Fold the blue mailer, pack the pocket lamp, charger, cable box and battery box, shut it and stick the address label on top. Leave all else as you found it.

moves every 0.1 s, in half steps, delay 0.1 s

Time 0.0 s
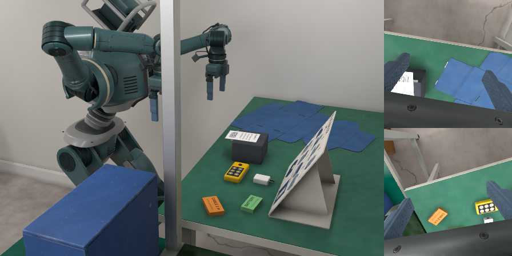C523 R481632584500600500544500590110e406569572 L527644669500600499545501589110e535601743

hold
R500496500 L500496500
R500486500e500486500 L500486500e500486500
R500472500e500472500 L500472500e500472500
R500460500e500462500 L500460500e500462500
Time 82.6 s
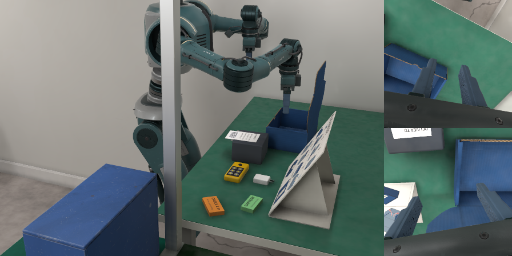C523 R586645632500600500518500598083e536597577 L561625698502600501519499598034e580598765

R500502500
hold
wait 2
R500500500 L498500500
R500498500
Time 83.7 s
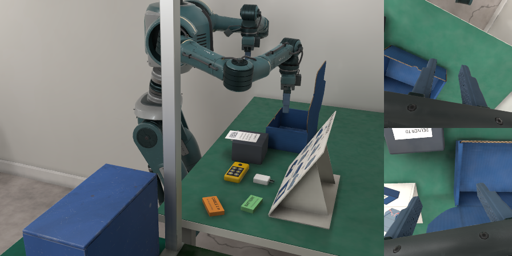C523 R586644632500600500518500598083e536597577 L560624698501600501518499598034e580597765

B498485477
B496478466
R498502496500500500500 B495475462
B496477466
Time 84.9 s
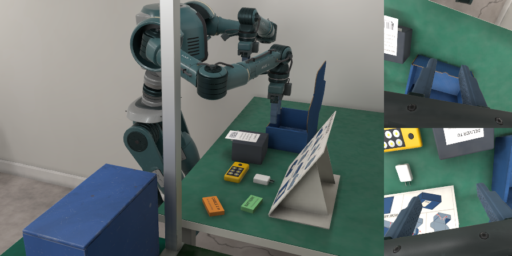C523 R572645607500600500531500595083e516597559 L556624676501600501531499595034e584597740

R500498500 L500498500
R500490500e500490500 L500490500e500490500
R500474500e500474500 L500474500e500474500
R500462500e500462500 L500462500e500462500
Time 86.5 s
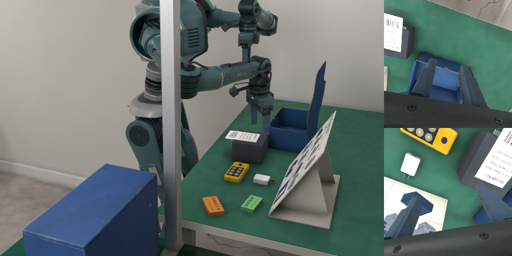C523 R557653599508599507464497593083e493593549 L556616676501600500531499595034e584589740

R442560470506426490500
R442558470504430489500
R449550474502440489500
R461540482503452493500
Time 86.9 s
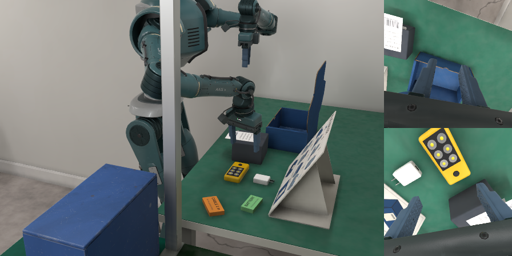C523 R544666592509598516421498561083e477592546 L556616676501600500531499595034e584589740

R479522490502472498500
R493506495
hold
R500500500500500500500
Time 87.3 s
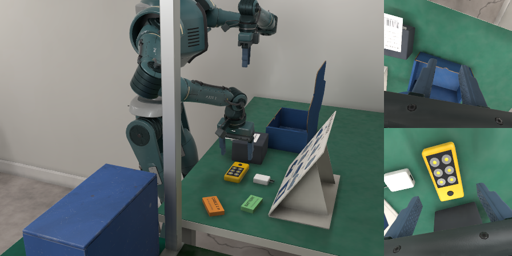C523 R539671590508598519409500542083e472591546 L556616676501600500531499595034e584589740

hold
R502504502
R502524502
R505546503
R505558503500498500500
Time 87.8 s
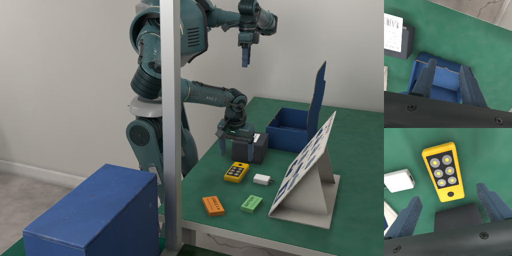C523 R539673590509598519409500542083e473592546 L556616676501600500531499595034e584589740

R502560502
R500548500
R500534500
R500516500
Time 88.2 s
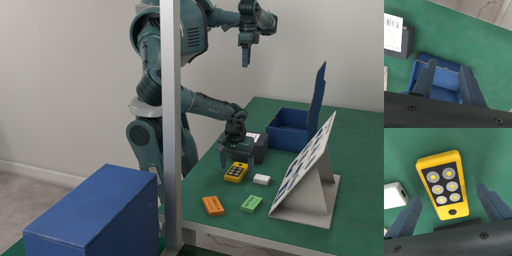C523 R540685590508598519409500541083e476597547 L556616676501600500531499595034e584589740

R500504500
hold
hold
R500500500500500500469
hold
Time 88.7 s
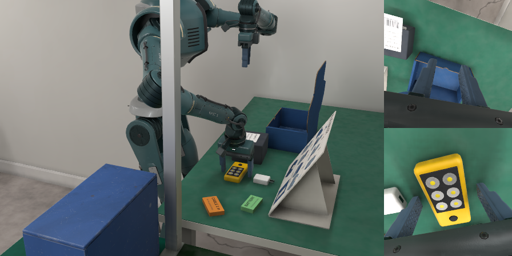C523 R539687590508598519409500541083e477598548 L556616676501600500531499595034e584589740

hold
hold
hold
hold
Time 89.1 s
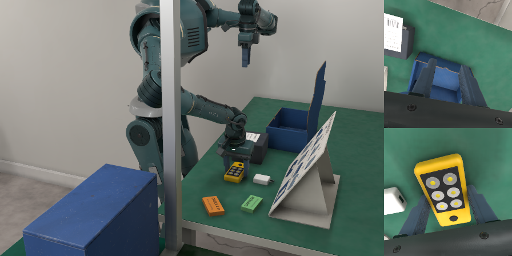C523 R539687590508598519409500541055e477598548 L556616676501600500531499595034e584589740

hold
R500500500500500500497
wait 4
R502466500500502500500 L500494498498500500500
R506430499500506500500 L499488496e503482503
R519402494500524500500 L501484496496500501500e501472504
R534394497500544502500 L501482496497498503500e501472506
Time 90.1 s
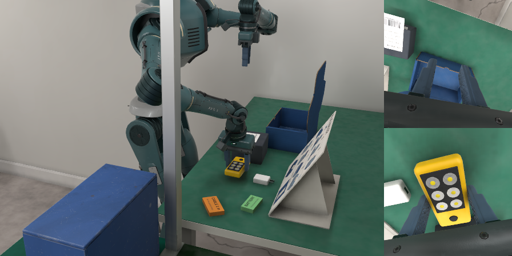C523 R540680590509598519410500543055e475595547 L555615675500600500531500595034e584587740

R555402525502558502500 L503480497497498503500e502476510
R567422561502562502500e569504506 L505478497e502472508
R572446587500556502500 L506474501e502460510
R572462597500552502500 L505470503e498450511
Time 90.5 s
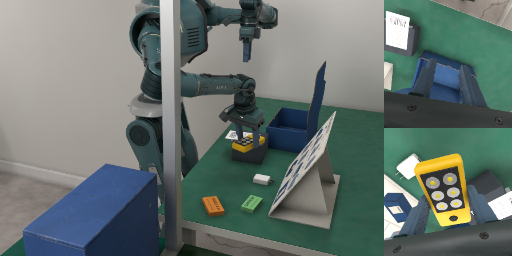C523 R551660596515598515433499574055e481592546 L556610674499600497530503595034e585581741

R570476604500548500500 L503468503e497448513
R568484606500544500500 L501468504e496452509
R569492610500542500500 L498468502502502500500e495450507
R568498608500542500500 L498470502e493452504
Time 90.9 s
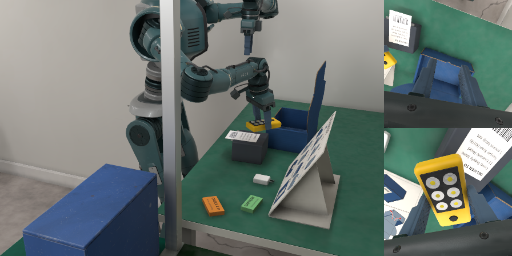C523 R566654618518598508463499593055e507598556 L557603675499600497530503595034e584570744

R568500606500540500500 L496470501502500500500e493456504
R568504608500540498500 L496472501502500500500e492460502
R568510608500540498500 L498476502e492468502
R570514608502542498500 L498478502502500500500e492472502
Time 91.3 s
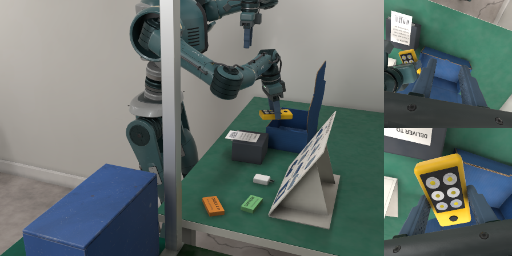C523 R581654641520598502493500600055e530602577 L556597675500600499531501595034e583560744

R573516601502544498500 L498480500e492472500
R576520596500546498500 L498482498e492474500
R568520579500542498500 L498484500
R554518560500534498500 L498488502502500498500
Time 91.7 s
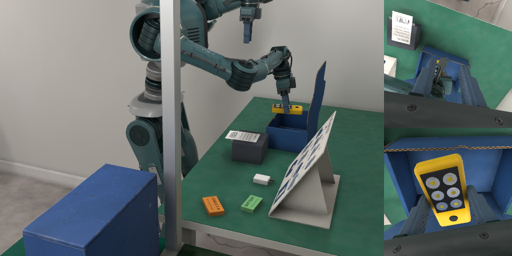C523 R596658663519598495526500597055e543604604 L556593675500600500531500595034e581554745

R532512532502520498500
L500498498
hold
hold
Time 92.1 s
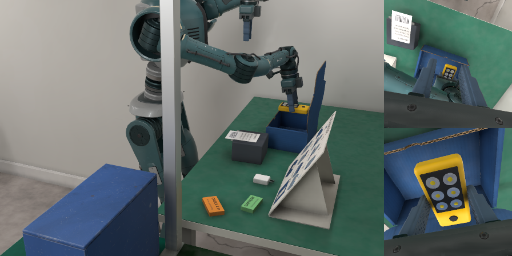C523 R604660671519598491541500591055e545604619 L556591676501600501531499595034e581553744

R508530498
R516558497500500500500
R516574497
R509576496
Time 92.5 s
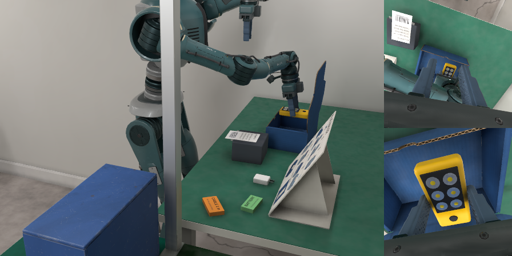C523 R605666671519598492541500591055e544606621 L556591676501600501531499595034e581553744

R505572497
R503560497
R502546500
R502530500
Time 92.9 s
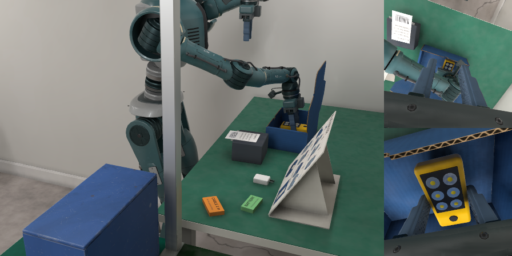C523 R607682670519598491541500591055e541611627 L556591676501600501531499595034e581553744

R500514500
hold
R500500500
hold
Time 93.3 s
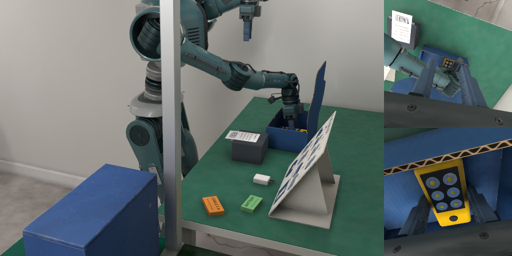C523 R607686670519598491541500591055e540613629 L556591676501600501531499595034e581553744

hold
R500500500500500500509
hold
hold
hold
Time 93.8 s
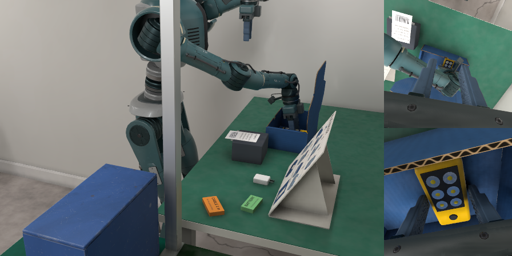C523 R607686670519598491541500591064e540613629 L556591676501600501531499595034e581553744

R500494500
R500466500
R498432500e516472468
R495402503e520460461
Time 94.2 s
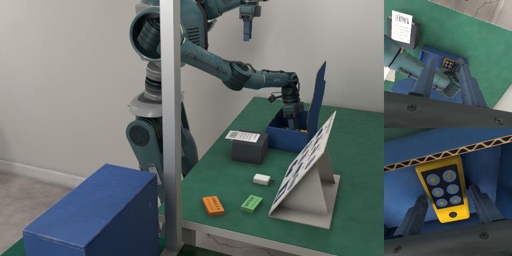C523 R607683670519598491541500591064e541612627 L556591676501600501531499595034e581553744

R485390497e519460455
R470414464e506478423
R454452422e489496392
R446488393500500502500
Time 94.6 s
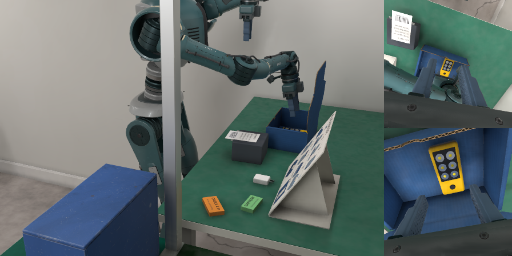C523 R604663668520598491541500591064e544605615 L556591676501600500531499595034e581553744

R442506384
R442514384
R444516381e437504389
R444516381
